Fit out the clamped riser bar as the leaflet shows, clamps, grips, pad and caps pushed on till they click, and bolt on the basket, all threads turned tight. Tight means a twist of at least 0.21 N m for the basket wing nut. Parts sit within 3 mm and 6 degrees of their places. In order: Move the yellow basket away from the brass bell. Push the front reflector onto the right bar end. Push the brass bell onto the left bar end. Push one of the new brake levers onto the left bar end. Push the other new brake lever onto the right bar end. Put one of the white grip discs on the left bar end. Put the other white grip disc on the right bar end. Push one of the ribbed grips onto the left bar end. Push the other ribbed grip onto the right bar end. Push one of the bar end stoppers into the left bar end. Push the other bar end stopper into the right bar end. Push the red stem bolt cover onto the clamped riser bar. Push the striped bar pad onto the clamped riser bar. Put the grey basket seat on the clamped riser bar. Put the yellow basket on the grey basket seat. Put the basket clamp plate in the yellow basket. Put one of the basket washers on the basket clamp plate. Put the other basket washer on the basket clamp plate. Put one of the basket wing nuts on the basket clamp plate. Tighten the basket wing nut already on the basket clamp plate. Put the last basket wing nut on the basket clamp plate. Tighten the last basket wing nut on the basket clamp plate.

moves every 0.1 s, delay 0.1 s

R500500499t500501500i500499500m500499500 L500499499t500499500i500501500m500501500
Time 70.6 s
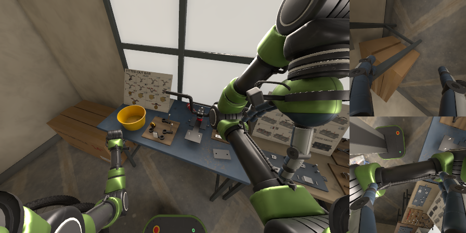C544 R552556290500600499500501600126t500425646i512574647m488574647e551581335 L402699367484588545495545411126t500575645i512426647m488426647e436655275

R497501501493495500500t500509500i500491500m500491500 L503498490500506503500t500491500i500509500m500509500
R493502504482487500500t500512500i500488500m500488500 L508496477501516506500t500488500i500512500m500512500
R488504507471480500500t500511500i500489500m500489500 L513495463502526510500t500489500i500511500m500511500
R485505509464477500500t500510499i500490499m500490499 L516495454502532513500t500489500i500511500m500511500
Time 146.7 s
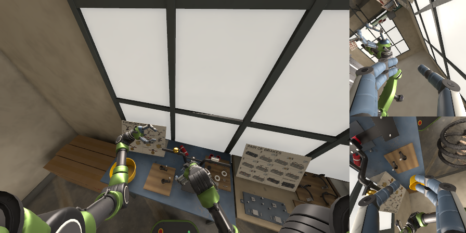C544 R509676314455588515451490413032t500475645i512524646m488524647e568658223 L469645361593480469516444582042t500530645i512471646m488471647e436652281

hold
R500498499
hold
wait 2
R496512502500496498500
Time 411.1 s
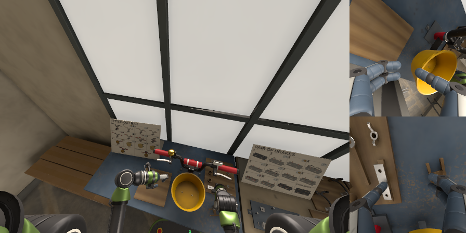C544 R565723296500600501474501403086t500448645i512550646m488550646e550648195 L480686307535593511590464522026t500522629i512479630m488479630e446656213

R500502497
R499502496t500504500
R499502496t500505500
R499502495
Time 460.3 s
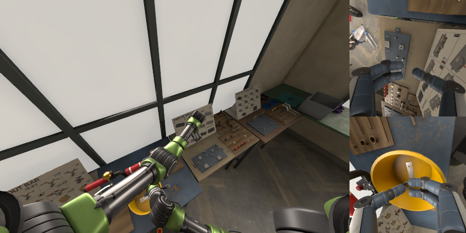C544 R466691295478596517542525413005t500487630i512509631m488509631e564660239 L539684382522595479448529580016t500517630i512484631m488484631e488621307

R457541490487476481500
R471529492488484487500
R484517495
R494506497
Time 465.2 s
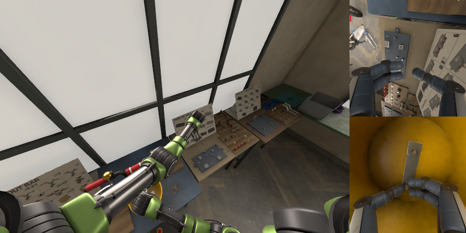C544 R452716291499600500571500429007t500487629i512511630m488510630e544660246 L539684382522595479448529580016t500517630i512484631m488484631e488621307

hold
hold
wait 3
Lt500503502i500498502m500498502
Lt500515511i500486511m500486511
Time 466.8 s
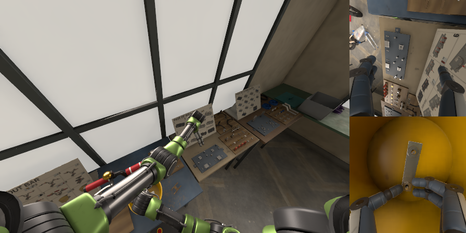C544 R452716291499600500571500429016t500483629i512516631m488516630e544660246 L539684382522595479448529580126t500575646i512426647m488426647e488621307

R500459500
R500447499 Lt500491499i500510499m500509499
R504446500504500501500 Lt500490499i500510499m500510499
R512452500511499504500 Lt500489500i500511500m500510500
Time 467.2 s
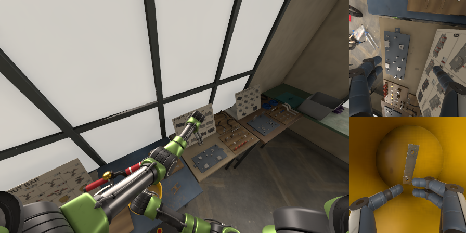C544 R452706291499600500571501429016t500483629i512516631m488516630e544660247 L539684382522595479448529580106t500562646i512439647m488439647e488621307

R526461501517500509500 Lt500489500i500512500m500511500
R541469503521502514500 Lt500488500i500512500m500512500
R554473505517508517500 Lt500489500i500512500m500511500
R563476508508515517500 Lt500489500i500512500m500512500
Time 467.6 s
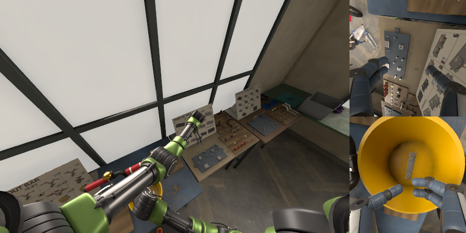C544 R458693292492599513570515430016t500483629i512516631m488516630e553661243 L539684382522595479449530580079t500549646i512453647m488452647e488621307

R567481510497523516500 Lt500488500i500512500m500512500
R569488510488530514500 Lt500488500i500512500m500512500
R568495510482535512500 Lt500488500i500512500m500512500
R566500509478538510500 Lt500488500i500512500m500512500
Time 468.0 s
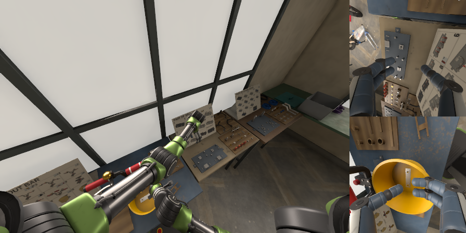C544 R476687295478596519552528419016t500483629i512516631m488516630e572659234 L539684382522595479448529580051t500535646i512467647m488466647e488621307

R564503509477540508500 Lt500487500i500512500m500512500
R563505509478541508500 Lt500488500i500511500m500512500
R563506509480542507500 Lt500490497i500507498m500508498
R564506508482543507500 Lt500497500i500503500m500503500
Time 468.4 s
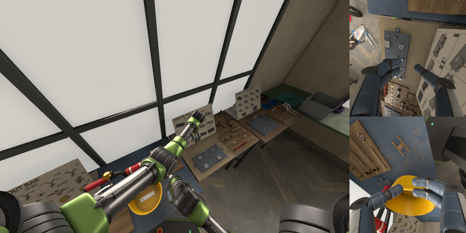C544 R496687298473596507513510401016t500483629i512516631m488516630e578656224 L539684382522595479448529580023t500520646i512480647m488480647e488621307

R563506508485544507500 Lt500493497i500506498m500506498
R564506507487545506500 Lt500484493i500513495m500513495
R561505506489544506500 Lt500498500i500502500m500502500
R558504505491542506500 Lt500506503i500497502m500497502
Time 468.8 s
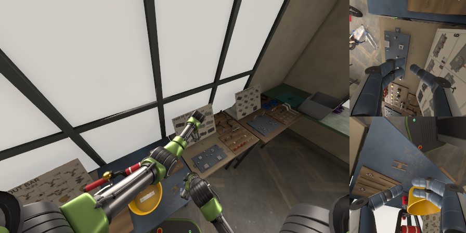C544 R515689301467594503468492406016t500483629i512516631m488516630e575654213 L539684382522595479448529580005t500510643i512488645m488488645e488621307

R546504504494534504500
R529503502497522502500
L495503495500497501500
L489511487499493504500
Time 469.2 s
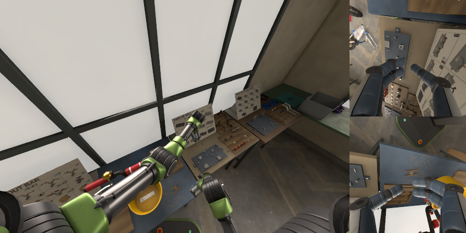C544 R531690303464593509436482425016t500483629i512516631m488516630e570652206 L539684382522595479448529580013t500515645i512486646m488486647e488621307

L482520478499488507500
L475526470500484509500
L471530464501482510500
L468532461502481510500
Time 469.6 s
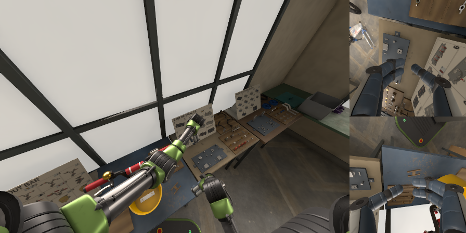C544 R532690303464593510433482427016t500483629i512516631m488516630e569652205 L535689377519596481439527575013t500516646i512486647m488485647e486626303

L467534460503480510500
L466534459504480510500
L464534458506480510500
L463533457507480509500
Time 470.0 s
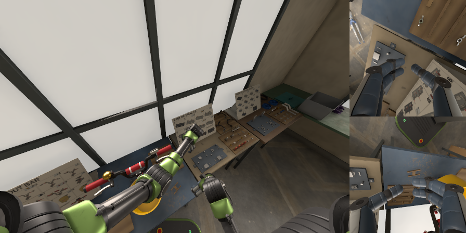C544 R532690303465593510433482427016t500483629i512516631m488516630e569652205 L525699366512598487423518561013t500516646i512486647m488485647e481638293

L462530459507480508500
L463526463506481505500
L470519472504485503500
L480511482
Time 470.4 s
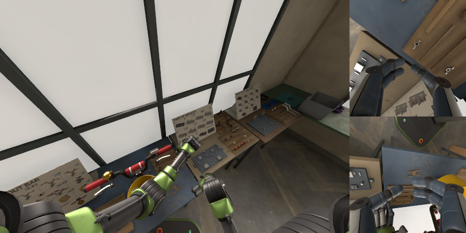C544 R532690303465593510433482427016t500483629i512516631m488516630e569652205 L514709354506600496411507544013t500516646i512486647m488485647e474649280

hold
hold
hold
R500499499
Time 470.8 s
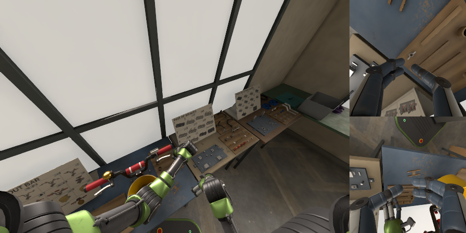C544 R532690303465593510433482427016t500483629i512516631m488516630e569652205 L509712350505600498407505537013t500516646i512486647m488485647e470651276

hold
L500508500
L500522502
L501533502501500500500
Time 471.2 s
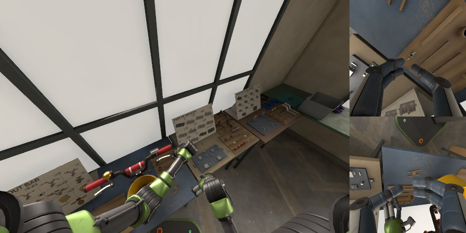C544 R532690303465593510433482427016t500483629i512516631m488516630e569652205 L509713350505600498407505537013t500516646i512486647m488485647e470651276

L501536501
L501529500
L500518499
hold
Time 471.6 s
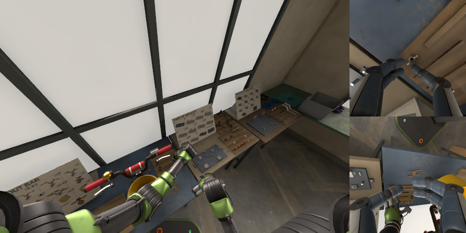C544 R532690303465593510433482427016t500483629i512516631m488516630e569652205 L510723351505600498407505537013t500516646i512486647m488485647e471650277

L499503499
hold
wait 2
Lt500495500i500505500m500505500
hold
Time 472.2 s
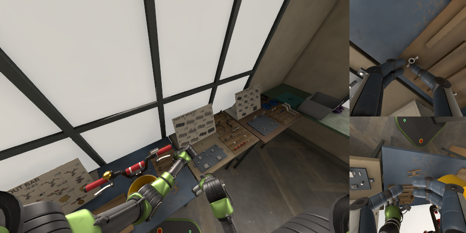C544 R532690303465593510433482427016t500483629i512516631m488516630e569652206 L510724351505600499407505537013t500516645i512486647m488485647e472650278

Li500505500m500505500
Lt500495500i500505500m500505500
Lt500495500i500505500m500505500
Li500505500m500505500
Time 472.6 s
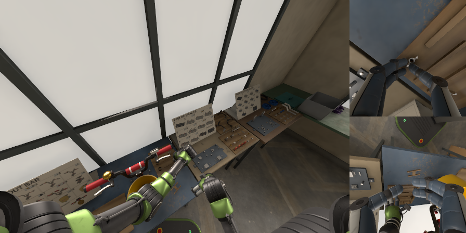C544 R532690303465593510433482427016t500483629i512516631m488516630e569652205 L510724351505600499407505537001t500510645i512492647m488491647e472650278

Lt500499499i500502499m500502499
Lt500496498i500504498m500503498
Lt500494497i500505497m500503498
Lt500495498
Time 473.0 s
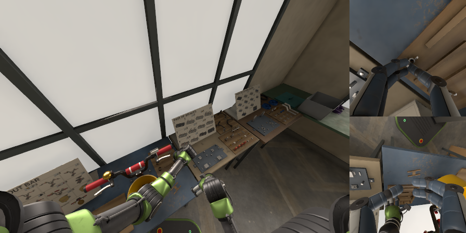C544 R532690303465593510433482427016t500483629i512516631m488516630e569652205 L510724351505600499407505537000t500508645i512493647m488495646e472650278

Lm500502499
hold
hold
L499496499
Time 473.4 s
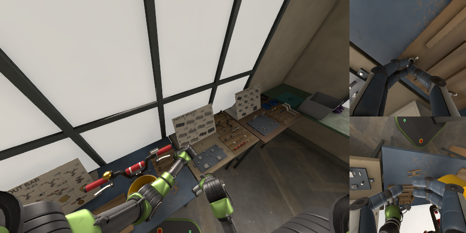C544 R532690303465593510433482427016t500483629i512516631m488516630e569652205 L510724351505600499407505537000t500507644i512493646m488496645e472650278

L499491499
L500484499
L500479499
L500482499
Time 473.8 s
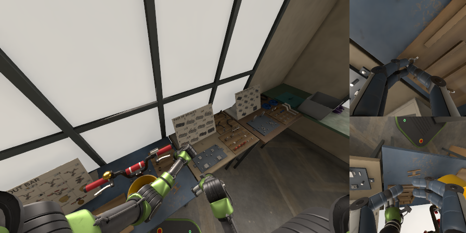C544 R532690303465593510433482427016t500483629i512516631m488516630e569652205 L510722351505600499407505537000t500507644i512493646m488496645e471651277

hold
hold
hold
hold
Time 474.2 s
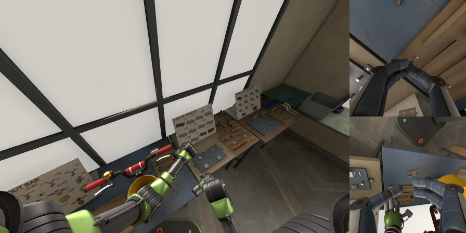C544 R532690303465593510433482427016t500483629i512516631m488516630e569652205 L510718351505600499407505537000t500507644i512493646m488496645e471651277

Rt500500501m500500501
Rt500493507i500507507m500507507
Rt500475516i500524516m500524516
Rt500455517i500539517m500539517
Rt500454510i500546510m500546510
hold
